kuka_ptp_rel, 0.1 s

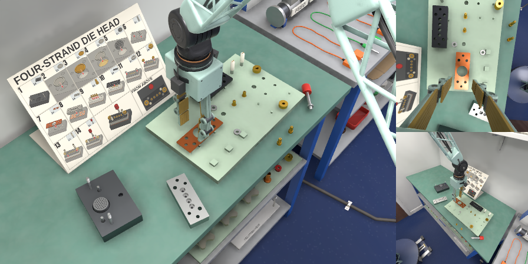R joints 12 47 98 2 36 -101, 824 -164 93, 0 2 -100, -100 5 0, 66. Torso joints 148. Camera 294 377 1041, 42 -44 -79, -72 -69 0

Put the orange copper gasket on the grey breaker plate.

PTP_REL {A1 0.44, A2 0.40, A3 -0.30, A4 -0.03, A5 -0.04, A6 -1.17}
